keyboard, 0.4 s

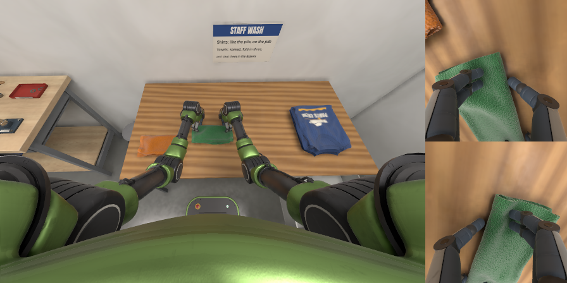R 88 823 530, 6 99 -14, 39 -15 -91, 41, tips 0 -29 145, 12 30 146, -12 30 146. L -96 823 533, -7 99 -14, 42 15 90, 42, tips 0 29 145, 12 -30 146, -12 -30 146. Base. Head 0 63. Camera 1664, 0 89 45, 100 0 0

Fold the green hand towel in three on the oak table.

R> s3 k1 l1 x41 thumb 0 21 -7 index 0 -18 -4 middle 0 -19 -4 L> a1 f1 s3 k1 j1 x42 thumb 0 -20 -7 index 0 17 -4 middle 0 17 -4
